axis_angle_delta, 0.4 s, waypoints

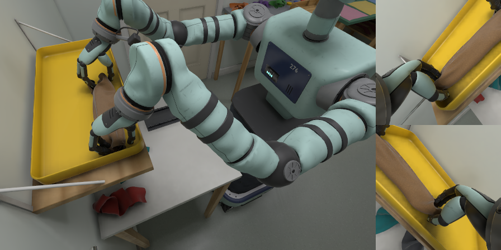R 656 -126 362, 1 0 -100, 100 7 1, 33, tips 12 17 105, 18 62 105, 3 63 105. L 655 91 361, 2 0 -100, -100 6 -2, 34, tips 12 -16 104, 18 -62 105, 3 -62 105. Base. Camera 613 335 709, -26 -53 -80, -91 41 3

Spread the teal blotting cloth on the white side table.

right position: -0.2 -0.6 5.6; rotation: 0.05 -1.00 -0.04 4.9; gripper: 3.3; thumb: 0.0 0.0 0.0; index: 0.0 0.0 0.0; middle: 0.0 0.0 0.0
left position: -0.2 0.3 5.6; rotation: -0.10 -0.99 -0.01 4.6; gripper: 3.4; thumb: 0.0 0.0 0.0; index: 0.0 0.0 0.0; middle: 0.0 0.0 0.0
